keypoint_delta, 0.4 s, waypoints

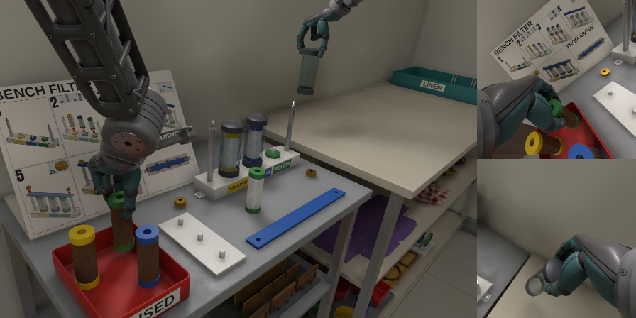R 240 171 1150, 0 100 1, -71 0 71, 50, tips 15 13 124, 23 78 126, 7 79 126, -10 43 56. L -174 369 535, 0 100 0, 64 0 -77, 29, tips 15 -26 124, 24 -69 125, 6 -70 125, -10 -43 55. Base. Camera 487, 4 44 90, 100 -9 0

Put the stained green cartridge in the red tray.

R500500500489499511511499490t501523496i499490499m500488497r500499500 L501526499491499510508499490t501499500i499500500m500501500r500500500 B500500500
